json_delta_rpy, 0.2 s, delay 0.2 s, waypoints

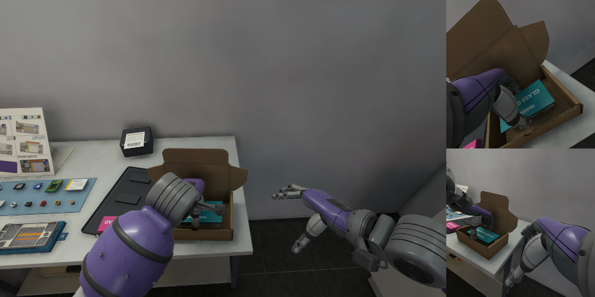R 439 -139 124, 13 50 -85, 94 20 26, 96, tips 15 -12 123, 21 106 124, 4 106 125, -13 107 122. L 511 69 51, 0 0 -100, -100 1 0, 40, tips 15 -9 124, 15 -84 125, 6 -45 63, -10 -43 55. Base. Camera 190 0 549, 76 0 -65, 0 -100 0

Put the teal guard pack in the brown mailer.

{"right": {"position": {"x": -0.1, "y": 0.2, "z": -0.1}, "rotation": {"roll": -0.3, "pitch": 0.1, "yaw": 0.1}, "thumb": {"thumb_x": -0.1, "thumb_y": 0.1, "thumb_z": 0.0}, "index": {"index_x": 0.0, "index_y": -0.1, "index_z": 0.0}, "ring": {"ring_x": 0.0, "ring_y": -0.1, "ring_z": 0.0}}, "left": {"position": {"x": 0.0, "y": 0.0, "z": -22.0}, "rotation": {"roll": 0.0, "pitch": -0.2, "yaw": -0.9}, "grip": 0.26, "thumb": {"thumb_x": 0.9, "thumb_y": -14.7, "thumb_z": -1.2}, "index": {"index_x": 0.8, "index_y": 14.3, "index_z": -1.1}, "middle": {"middle_x": 0.0, "middle_y": 0.4, "middle_z": 0.0}, "ring": {"ring_x": 0.0, "ring_y": 0.4, "ring_z": 0.3}}, "base": {"forward": -0.1, "left": 0.1, "turn_left": 0.0}}
